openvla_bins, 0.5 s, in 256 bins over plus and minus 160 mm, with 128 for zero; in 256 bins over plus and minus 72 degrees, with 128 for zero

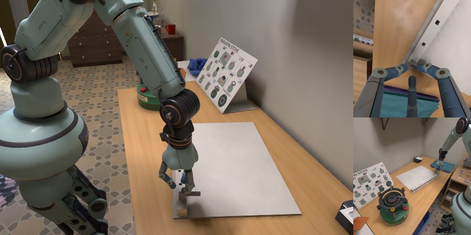R 11 191 713, 1 85 53, 100 -2 2, 23, tips 0 -20 146, 17 10 147, -17 10 146. Base. Camera 644, -1 -85 -53

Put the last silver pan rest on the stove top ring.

128 150 142 128 128 128 42 128 128 128 128 128 128 128 128 128 128 128 128
